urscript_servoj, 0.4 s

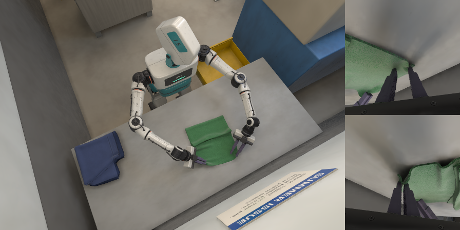R joints 94 30 -98 64 115 -45 151, 699 -90 838, 43 56 -71, -80 60 0, 6. L joints 86 25 -86 45 116 -53 136, 739 128 820, 43 -57 -70, 80 60 0, 29. Torso joints 198. Base. Camera 736 -307 2154, -31 13 -94, 44 90 -2
servoj([1.6367, 0.5312, -1.7042, 1.1121, 2.0153, -0.7823, 2.6372]) # right
rq_move(243) # right
servoj([1.5094, 0.4405, -1.5052, 0.7803, 2.0192, -0.9219, 2.3759]) # left
rq_move(197) # left
set_torso([0.198])
set_base([0.000, 0.000, 0.0000])

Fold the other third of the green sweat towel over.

servoj([1.6362, 0.5299, -1.7039, 1.1095, 2.0159, -0.7834, 2.6362]) # right
rq_move(240) # right
servoj([1.5094, 0.4479, -1.5166, 0.8097, 2.0062, -0.9139, 2.4032]) # left
rq_move(216) # left
